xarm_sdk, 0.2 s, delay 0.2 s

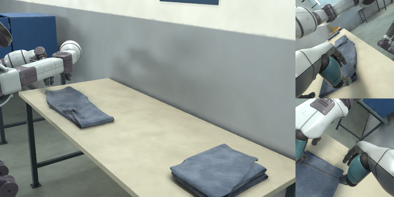R 750 399 93, 0 -27 -96, 1 96 -27, 46, tips 22 25 153, 30 91 155, 5 91 154. L 598 403 78, -1 -27 -96, 1 96 -27, 48, tips 21 -24 153, 30 -92 155, 5 -92 155. Base. Camera -180 -1799 733, 58 75 -32, 80 -60 3
right.set_servo_cartesian([750.3, 398.7, 92.6, -164.3, 0.3, 179.5])
right.set_gripper_position(332)
right.move_thumb(21.6, 24.6, 153.4)
right.move_index(30.0, 91.4, 154.6)
right.move_middle(5.5, 91.5, 154.3)
left.set_servo_cartesian([597.8, 402.5, 77.9, -164.2, -0.4, 179.4])
left.set_gripper_position(339)
left.move_thumb(21.2, -23.9, 153.0)
left.move_index(30.0, -92.0, 154.8)
left.move_middle(5.5, -91.6, 154.6)
base.move(0.0, 0.0, 0.0)

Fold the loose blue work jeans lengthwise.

right.set_servo_cartesian([750.2, 395.6, 85.2, -165.8, 0.4, 179.5])
right.set_gripper_position(335)
right.move_thumb(21.7, 24.3, 153.4)
right.move_index(29.9, 92.1, 154.6)
right.move_middle(5.5, 91.6, 154.3)
left.set_servo_cartesian([597.8, 399.3, 71.5, -165.7, -0.3, 179.4])
left.set_gripper_position(340)
left.move_thumb(21.4, -23.8, 153.0)
left.move_index(29.9, -92.1, 154.8)
left.move_middle(5.5, -91.7, 154.6)
base.move(0.0, -0.1, 0.0)
